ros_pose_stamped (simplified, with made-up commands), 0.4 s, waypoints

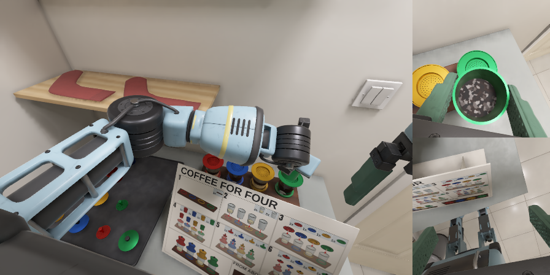R 300 -198 414, 0 0 -100, -14 -99 0, 110. L 537 -150 224, 54 -34 -77, -54 -84 -1, 58. Base. Head 15 40. Camera 136 22 619, 74 20 -64, 26 -97 0
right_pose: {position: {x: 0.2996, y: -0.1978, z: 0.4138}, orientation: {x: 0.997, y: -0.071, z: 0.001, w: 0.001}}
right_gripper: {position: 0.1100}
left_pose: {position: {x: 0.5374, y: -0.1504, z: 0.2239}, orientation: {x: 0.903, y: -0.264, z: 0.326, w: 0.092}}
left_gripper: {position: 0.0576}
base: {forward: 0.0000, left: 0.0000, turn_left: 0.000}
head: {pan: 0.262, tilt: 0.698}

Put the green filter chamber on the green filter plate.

right_pose: {position: {x: 0.2996, y: -0.1976, z: 0.4138}, orientation: {x: 0.997, y: -0.071, z: 0.001, w: 0.001}}
left_pose: {position: {x: 0.5722, y: -0.1712, z: 0.1649}, orientation: {x: 0.909, y: -0.239, z: 0.332, w: 0.085}}
left_gripper: {position: 0.0476}
head: {pan: 0.259, tilt: 0.698}
